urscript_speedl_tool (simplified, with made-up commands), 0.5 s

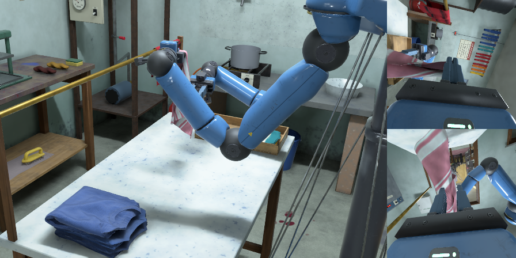R 26 503 1478, -29 19 -94, 96 -1 -29, 28. L -48 328 1418, 15 7 99, 1 -100 7, 2. Base. Camera 759, 2 39 92, 100 -5 0

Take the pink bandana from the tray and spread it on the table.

right: speedl(in_tool([0.000, 0.003, 0.057, 0.00, 0.00, 0.00]), a=5)
right: rq_move(180)
left: speedl(in_tool([0.000, 0.000, 0.000, 0.00, 0.00, 0.00]), a=5)
left: rq_move(255)
set_base([0.000, 0.000, 0.000])
